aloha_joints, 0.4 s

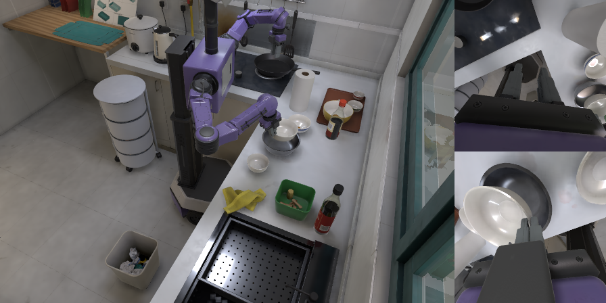R joints 78 72 102 134 57 89 -104, 411 -183 923, 20 24 -95, -61 -73 -31, 5. L joints 152 85 60 132 -11 -140 -31, 330 311 1080, 0 0 -100, 71 -70 1, 30. Torso joints 712. Base. Camera 468 -1329 1899, -17 69 -70, 97 26 2
[2.646, 1.480, 1.042, 2.298, -0.185, -2.450, -0.537, 0.32, 1.358, 1.255, 1.772, 2.341, 1.001, 1.558, -1.820, 0.06, 0.712, 0.000, 0.000, 0.000]

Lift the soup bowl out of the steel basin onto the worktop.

[2.646, 1.482, 1.042, 2.299, -0.184, -2.451, -0.536, 0.32, 1.377, 1.262, 1.787, 2.334, 1.023, 1.570, -1.834, 0.00, 0.712, 0.000, 0.000, 0.000]
